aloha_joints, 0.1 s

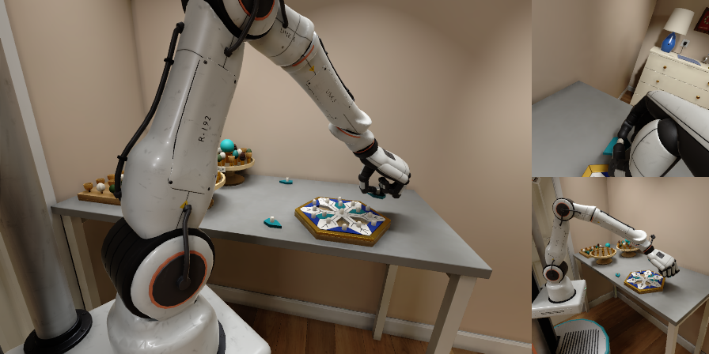R joints 1 14 107 -54 29 86, 733 -50 69, 30 19 -94, 63 -77 5, 0, tips 25 50 154, 26 81 157, 9 62 100, -14 58 89, -30 56 81. Torso joints 360. Base. Camera -46 -300 361, 68 66 -32, 70 -71 3
[0.016, 0.253, 1.868, -0.943, 0.503, 1.503, 0.00, 0.025, 0.050, 0.154, 0.026, 0.081, 0.157, 0.009, 0.062, 0.100, -0.014, 0.058, 0.089, -0.030, 0.056, 0.081, 0.360, 0.000, 0.000, 0.000]

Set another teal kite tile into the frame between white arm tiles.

[0.039, 0.123, 2.032, -0.922, 0.441, 1.480, 0.00, 0.025, 0.052, 0.154, 0.026, 0.079, 0.156, 0.009, 0.062, 0.100, -0.014, 0.058, 0.089, -0.030, 0.056, 0.081, 0.360, 0.000, 0.000, 0.000]
